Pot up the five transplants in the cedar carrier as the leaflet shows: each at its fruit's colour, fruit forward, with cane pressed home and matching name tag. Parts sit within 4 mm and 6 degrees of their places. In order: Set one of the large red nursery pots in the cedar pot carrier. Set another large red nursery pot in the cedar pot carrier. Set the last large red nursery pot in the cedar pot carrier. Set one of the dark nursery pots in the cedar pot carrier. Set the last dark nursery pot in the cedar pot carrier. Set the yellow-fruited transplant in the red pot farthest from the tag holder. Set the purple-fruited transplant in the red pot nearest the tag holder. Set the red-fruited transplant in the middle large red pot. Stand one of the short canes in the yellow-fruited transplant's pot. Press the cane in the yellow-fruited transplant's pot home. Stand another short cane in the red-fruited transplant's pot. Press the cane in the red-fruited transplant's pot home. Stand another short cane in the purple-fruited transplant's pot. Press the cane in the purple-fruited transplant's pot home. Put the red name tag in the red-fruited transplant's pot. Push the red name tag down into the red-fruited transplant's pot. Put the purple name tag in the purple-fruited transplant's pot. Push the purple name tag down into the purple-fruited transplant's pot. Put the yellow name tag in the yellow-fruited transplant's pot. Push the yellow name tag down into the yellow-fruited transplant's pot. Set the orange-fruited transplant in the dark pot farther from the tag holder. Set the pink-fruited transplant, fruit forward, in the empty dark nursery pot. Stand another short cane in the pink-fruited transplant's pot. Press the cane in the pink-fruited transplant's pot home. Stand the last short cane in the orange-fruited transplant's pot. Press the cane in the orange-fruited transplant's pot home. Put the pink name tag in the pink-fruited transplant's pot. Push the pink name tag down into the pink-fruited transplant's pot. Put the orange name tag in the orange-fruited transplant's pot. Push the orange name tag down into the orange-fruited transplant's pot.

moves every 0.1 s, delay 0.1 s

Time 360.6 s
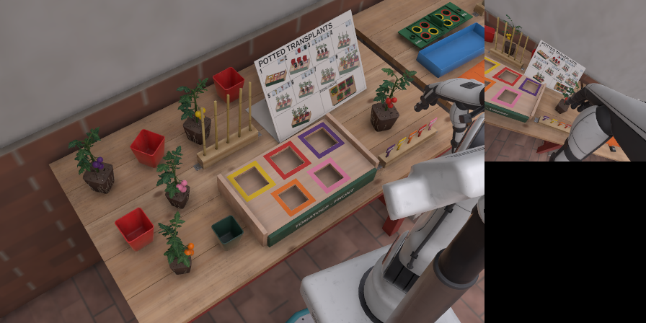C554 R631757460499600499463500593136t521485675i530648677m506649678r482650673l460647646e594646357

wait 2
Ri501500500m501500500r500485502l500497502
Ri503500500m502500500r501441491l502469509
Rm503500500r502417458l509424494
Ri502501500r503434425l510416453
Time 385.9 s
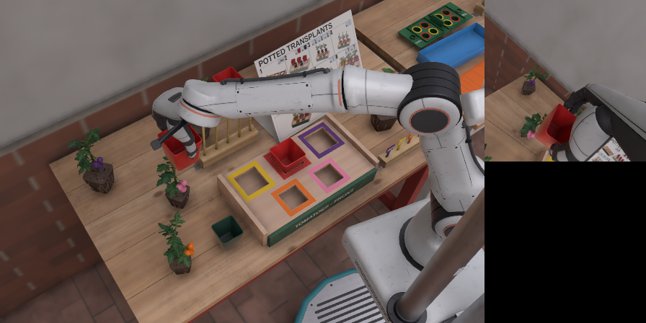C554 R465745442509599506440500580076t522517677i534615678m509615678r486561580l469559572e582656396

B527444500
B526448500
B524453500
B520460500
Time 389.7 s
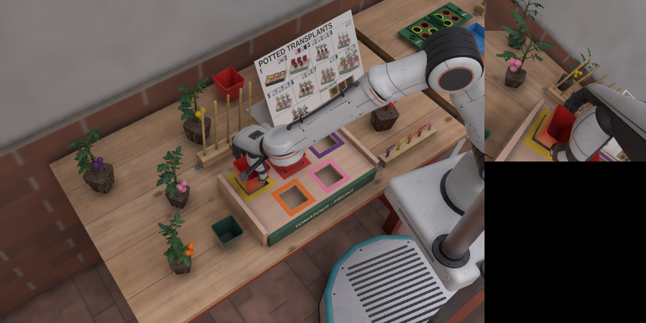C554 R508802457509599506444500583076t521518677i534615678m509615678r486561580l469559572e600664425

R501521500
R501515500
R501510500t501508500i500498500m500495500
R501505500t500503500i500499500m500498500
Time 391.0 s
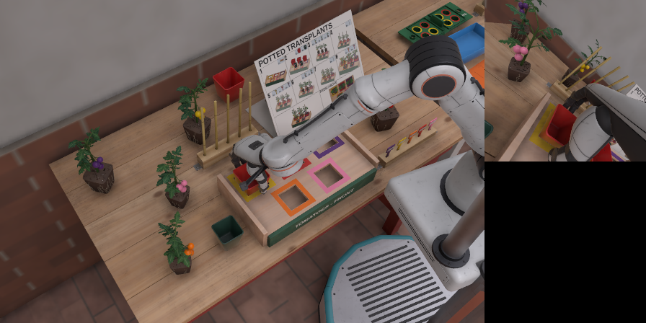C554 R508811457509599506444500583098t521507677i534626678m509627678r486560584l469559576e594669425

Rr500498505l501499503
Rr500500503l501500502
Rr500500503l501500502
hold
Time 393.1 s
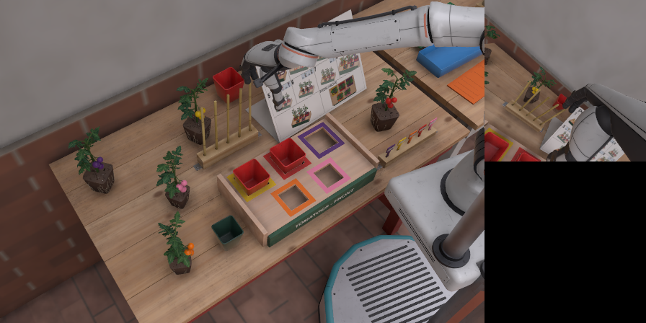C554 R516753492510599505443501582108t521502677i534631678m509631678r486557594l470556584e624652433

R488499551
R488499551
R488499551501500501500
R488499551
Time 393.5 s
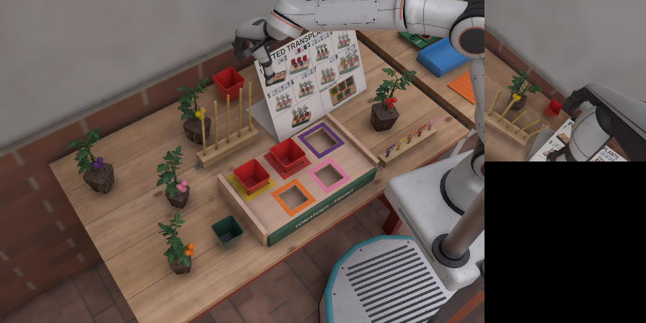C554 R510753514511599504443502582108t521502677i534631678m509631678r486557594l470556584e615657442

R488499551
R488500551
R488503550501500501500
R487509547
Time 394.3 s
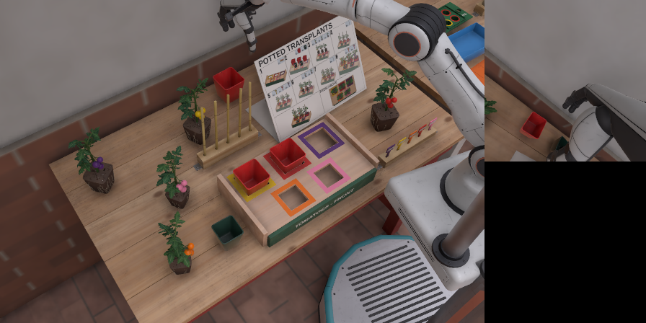C554 R498762555511599503443504582108t521502677i534631678m509631678r486557594l470556584e596683467

R492551508501500501500
R492552507
R493550506
R493547505
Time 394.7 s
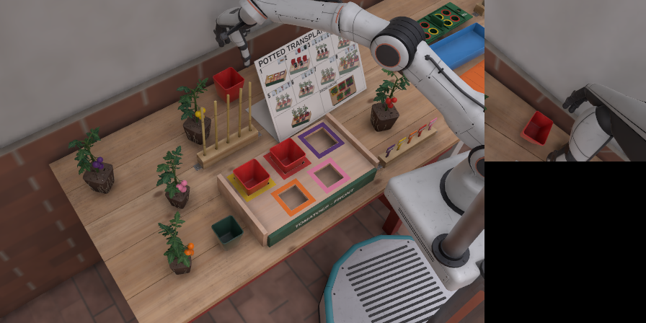C554 R494784560511599503443504582108t521502677i534631678m509631678r486557594l470556584e590696472

R494537504
R496527502
R498513500
hold
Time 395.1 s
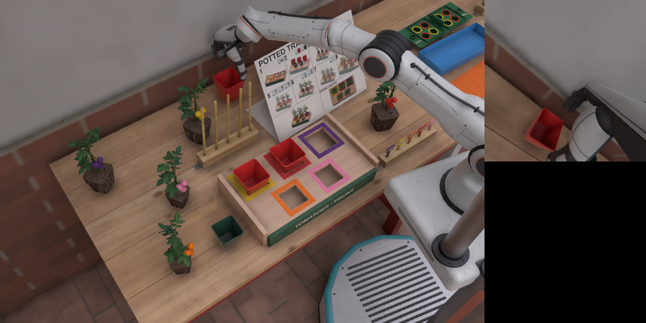C554 R491801562511599503443503582108t521502677i534631678m509631678r486557594l470556584e587708475

hold
hold
hold
hold
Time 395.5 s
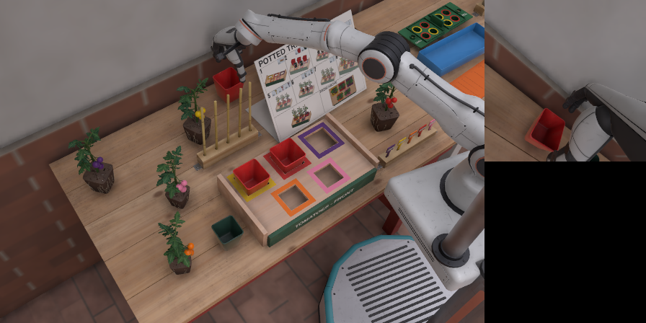C554 R491802562510599504443503582108t521502677i534631678m509631678r486557594l470556584e587708475

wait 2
R502509499500498500500
R502519498500497500500
R502524498
R501521499500499501500t500503500i500497500m500497500
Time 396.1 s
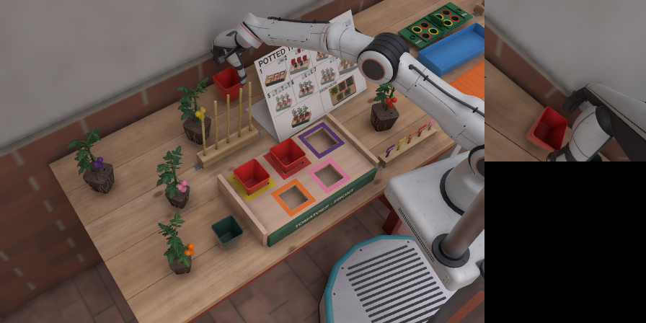C554 R491806562511599504441503581108t521502677i534631678m509631678r486557594l470556584e586710475

R501519499500499501500t500508500i500492500m500492500
R501515500t500512500i500488500m500488500
R501508499t500511500i500488500m500488500
Rt500510500i500488500m500488500
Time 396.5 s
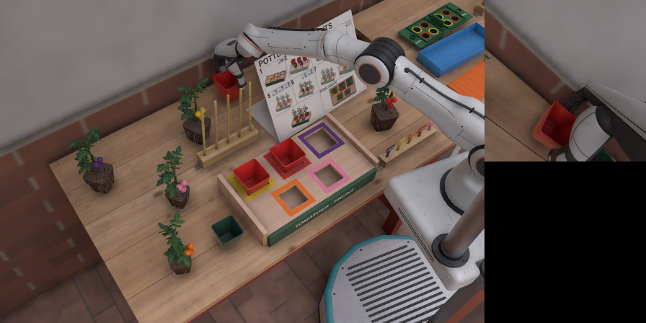C554 R491815562510599504440503580092t521510677i534622678m509623678r486557594l470556584e586714476

Rt500509500i500495500m500495500
Rt500499500i499500500m500500499
Rt501503500i500499500m500499499r500500499l500500499
Rt501507500i500497500m500496499r500500496l500500496
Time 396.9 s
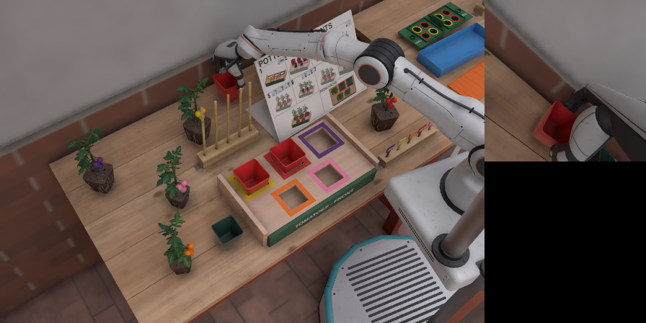C554 R491816562510599504440502580078t521515677i534615678m509616678r486557594l470556584e586715476

Rt501510500i500496500m500495500r500500496l501500496
Rr500500496l501501496
Rt500510499i499494499m499494499r500500496l501501497
Ri499493499m499493499r500500496l501501497
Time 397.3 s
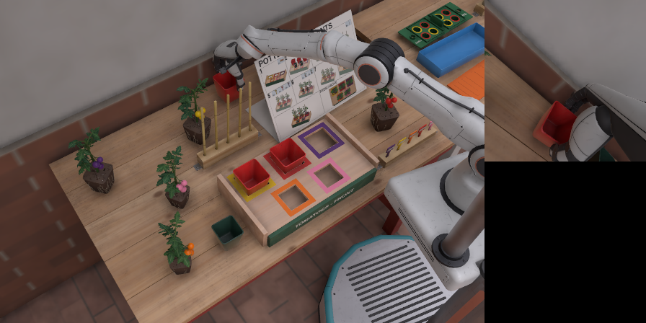C554 R491816562510599504440502580076t522517677i534615678m509615678r486557589l470556580e586715476

Rr500501496l500501497
Rt500510499i500495500m500495499r500501496l500501497
R502496500
R502485500r499501497l500501497
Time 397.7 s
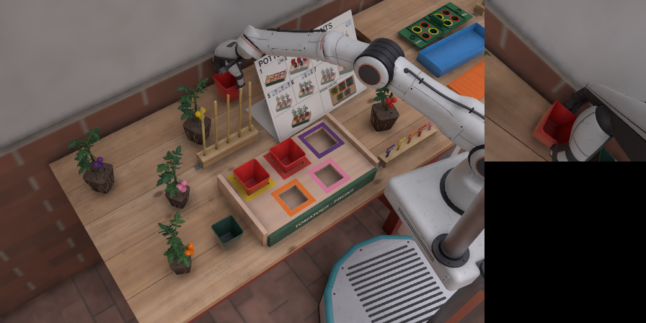C554 R491816562510599504440502580075t521517677i533613678m509613678r486557584l470558576e586715476

R502471499
R504457497r499502498
R506450496
R508445495
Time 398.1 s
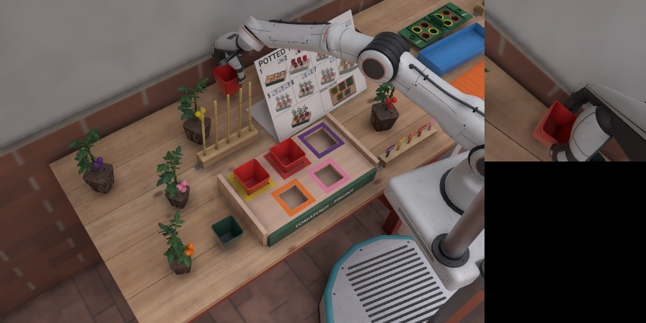C554 R491805561509599505440502580075t521517676i534613678m509613678r486559581l469559573e587707475

R508444495r500502498l500500499
R508443495499501499500
R509444495
R508445495
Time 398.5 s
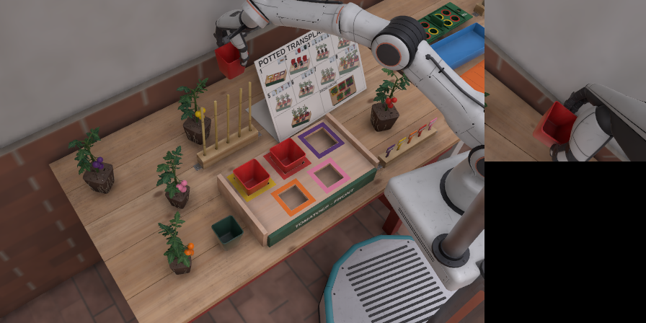C554 R493784560509599505440501580075t521517676i534613678m509613678r486560580l469559572e592693471

R509444494
R511444492
R515446490500501499500
R523453484
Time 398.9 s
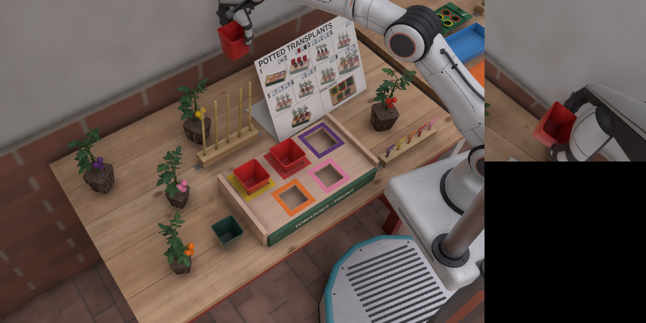C554 R497760558509599505441502580075t521517676i534613678m509613678r486561579l469559572e597683467

R530461476
R537474470
R542486466499501500500
R544498464
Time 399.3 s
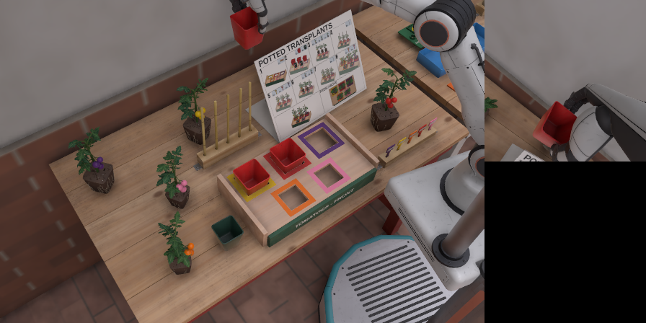C554 R509741548509599505441501581075t521517676i534613678m509613678r486561579l469559572e609667458

R544506464
R541515466
R539523467
R536530469498501498500
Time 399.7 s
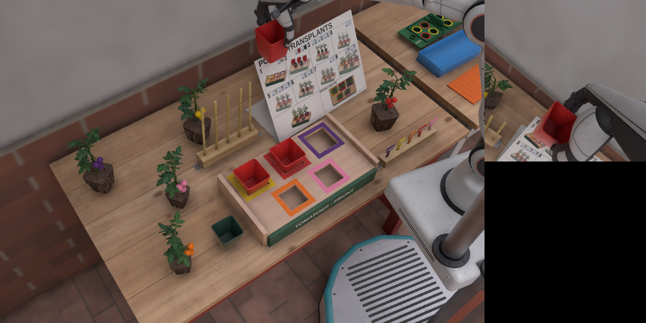C554 R525742535508600505442500582075t521517676i534613678m509613678r486561579l469559572e626653445

R534535471
R531538474
R530541474
R529541475
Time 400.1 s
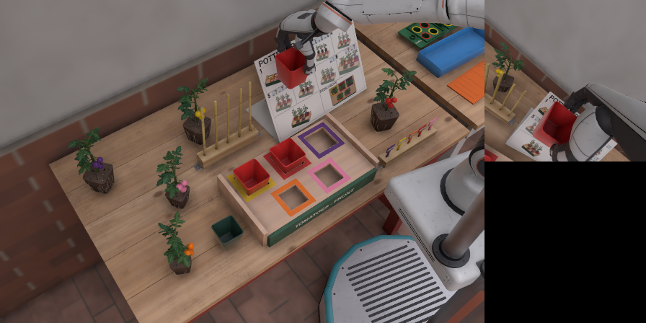C554 R541756522509599505443502582075t521517676i534613678m509613678r486561579l469559572e635649437

R529541475
R529540475499501499500
R529540475
R526538476
